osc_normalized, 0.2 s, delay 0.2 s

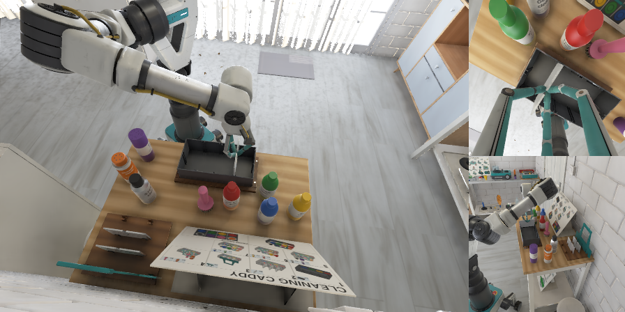R 555 -151 126, 2 2 -100, -79 -61 -3, 0, tips 0 -8 199, 4 3 199, -4 3 198. Base. Camera 839 -474 782, -36 40 -84, 71 70 3

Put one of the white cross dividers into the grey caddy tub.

[-0.001, 0.002, -0.128, 0.000, 0.000, 0.000, 0.84, 0.000, 0.000, 0.006, 0.000, 0.000, 0.000, 0.000, 0.000, 0.000, 0.000, 0.000, 0.000]
